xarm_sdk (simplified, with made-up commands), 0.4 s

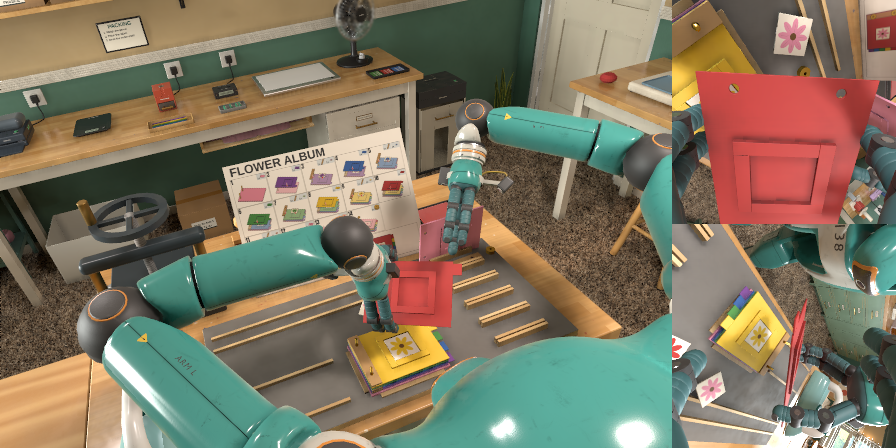R 415 -122 1091, -55 50 -67, -57 36 74, 120, tips 0 -69 145, 12 67 147, -12 68 147. L 406 11 1033, 32 -40 -86, 74 -46 49, 111, tips 0 66 146, 12 -62 147, -12 -62 147. Base. Camera -157 262 1638, 78 -23 -59, -35 -93 -10
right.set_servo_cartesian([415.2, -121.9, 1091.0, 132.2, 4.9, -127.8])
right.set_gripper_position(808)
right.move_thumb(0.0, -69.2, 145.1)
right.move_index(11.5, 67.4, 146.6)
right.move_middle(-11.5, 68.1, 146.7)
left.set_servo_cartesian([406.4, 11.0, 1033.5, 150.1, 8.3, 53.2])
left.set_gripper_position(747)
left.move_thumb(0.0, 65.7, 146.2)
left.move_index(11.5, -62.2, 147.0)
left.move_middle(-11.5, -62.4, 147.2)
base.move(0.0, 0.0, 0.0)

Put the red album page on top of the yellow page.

right.set_servo_cartesian([433.0, -146.1, 1057.3, 144.5, 9.3, -114.5])
right.set_gripper_position(807)
right.move_thumb(0.0, -69.5, 145.9)
right.move_index(11.5, 67.8, 146.5)
right.move_middle(-11.5, 67.6, 146.4)
left.set_servo_cartesian([392.7, 20.5, 1003.2, 163.5, 8.9, 67.6])
left.set_gripper_position(648)
left.move_thumb(0.0, 57.2, 147.8)
left.move_index(11.5, -55.8, 148.3)
left.move_middle(-11.5, -56.0, 148.3)
base.move(-0.1, 0.2, 0.0)
